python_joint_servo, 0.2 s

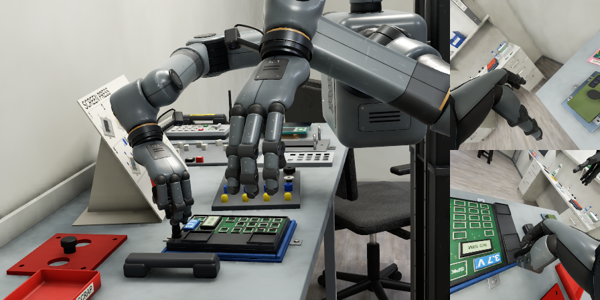R joints 86 17 -76 84 113 -60 -47, 439 206 71, 0 -2 -100, -53 85 -1, 21, tips 17 28 123, 25 65 125, 6 65 125, -13 40 67. L joints -42 61 64 134 53 -105 61, 283 596 249, -2 2 -100, -39 -92 -2, 96, tips 17 13 122, 29 -106 123, 6 -107 125, -18 -107 121. Torso joints 638. Base. Camera 297 1381 460, 4 -97 -23, -100 -2 -6
right.servo_j([1.501, 0.304, -1.331, 1.462, 1.966, -1.039, -0.821])
right.gripper.move(0.021)
right.move_thumb(0.017, 0.028, 0.123)
right.move_index(0.025, 0.065, 0.125)
right.move_middle(0.006, 0.065, 0.125)
right.move_ring(-0.013, 0.040, 0.067)
left.servo_j([-0.733, 1.058, 1.119, 2.335, 0.920, -1.836, 1.072])
left.gripper.move(0.096)
left.move_thumb(0.017, 0.013, 0.122)
left.move_index(0.029, -0.106, 0.123)
left.move_middle(0.006, -0.107, 0.125)
left.move_ring(-0.018, -0.107, 0.121)
torso.move(0.638)
base.move(0.000, 0.000, 0.000)

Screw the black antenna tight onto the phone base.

right.servo_j([1.492, 0.127, -1.233, 1.178, 2.046, -1.369, -1.279])
right.gripper.move(0.012)
right.move_thumb(0.017, 0.031, 0.123)
right.move_index(0.024, 0.058, 0.125)
right.move_middle(0.006, 0.060, 0.125)
left.servo_j([-0.733, 1.058, 1.120, 2.336, 0.920, -1.837, 1.072])
